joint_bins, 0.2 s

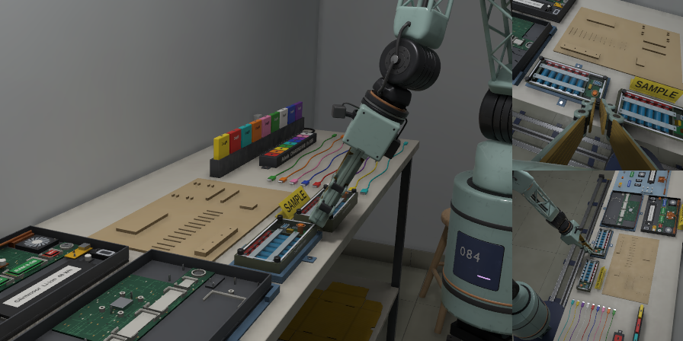R joints -1 22 143 -93 21 143, 571 -108 881, 26 -35 -90, -79 -61 1, 10. Torso joints 15. Base. Camera 1403 696 1299, -61 -74 -28, -78 63 2

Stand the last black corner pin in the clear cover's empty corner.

128 130 128 121 128 135 0 128 128 128 128
